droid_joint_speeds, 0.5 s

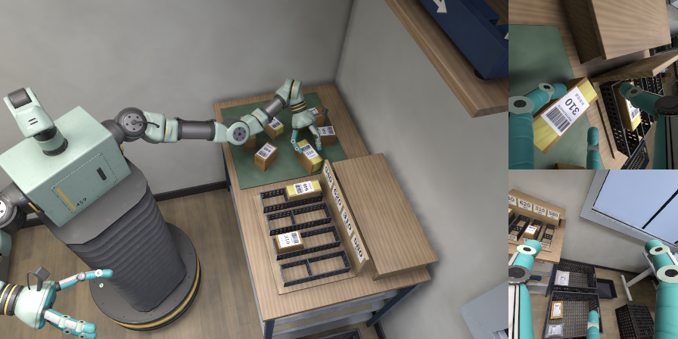R joints 73 56 -27 132 -128 88 -81, 484 -180 483, 73 58 -35, 61 -79 -5, 142, tips 0 -82 147, 71 41 147, -71 41 147. L joints 48 47 71 50 140 137 -139, 425 729 135, 67 -20 -72, 69 -20 70, 80, tips 0 48 147, 42 -24 147, -42 -24 147. Torso joints 384. Base. Camera 871 -91 1317, -38 41 -83, 74 67 -1

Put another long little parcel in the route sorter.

[0.00, 0.00, 0.00, 0.00, 0.00, 0.00, 0.00, 0.00, 0.000, 0.000, 0.000, 0.000, 0.000, 0.000, 0.000, 0.000, 0.000, -0.01, 0.00, 0.04, -0.05, 0.01, -0.06, -0.01, 0.44, 0.000, 0.000, 0.000, 0.000, 0.000, 0.000, 0.000, 0.000, 0.000, 0.000, 0.000, 0.000, 0.000]
